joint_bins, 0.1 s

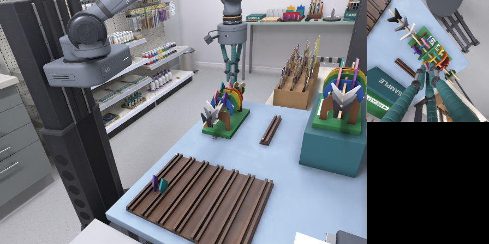R joints 40 -73 51 71 -19 68 -61, 567 151 993, 0 0 -100, -97 24 0, 11. Torso joints 853. Base. Camera 696 -759 1342, -31 81 -49, 95 30 -9

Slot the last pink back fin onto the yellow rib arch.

129 128 129 128 129 126 128 0 128 128 128 128
